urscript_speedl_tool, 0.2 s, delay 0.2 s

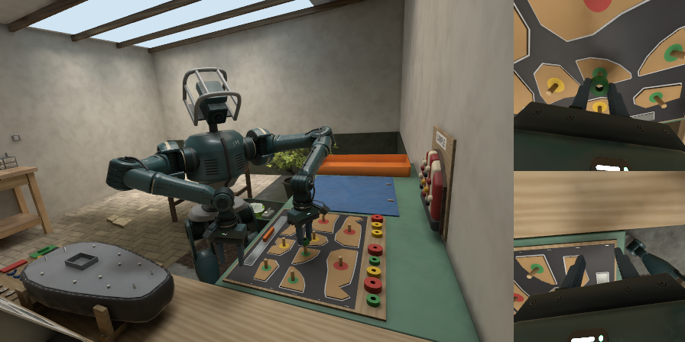R -127 473 725, -1 100 1, -96 -1 29, 54. L 124 488 842, 0 100 0, -83 0 -56, 31. Base. Camera 559, -3 25 97, 100 10 0

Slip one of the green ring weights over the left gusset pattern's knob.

speedl(in_tool([0.000, 0.000, 0.000, 0.00, 0.00, 0.00]), a=5) # right
rq_move(131) # right
speedl(in_tool([0.004, -0.001, 0.018, 0.00, 0.00, 0.00]), a=5) # left
rq_move(205) # left
set_base([0.000, 0.000, 0.00])
